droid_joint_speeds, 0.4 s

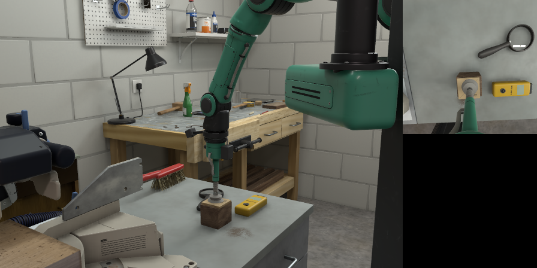R joints -33 67 16 70 0 27 -14, 464 267 864, 0 0 -100, 73 -69 0, 40. Torso joints 912. Camera -569 476 1272, 97 -16 -20, -16 -99 -1

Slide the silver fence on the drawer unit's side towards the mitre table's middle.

[-0.05, -0.26, 0.00, 0.17, -0.03, 0.07, 0.08, 0.00, 0.000]
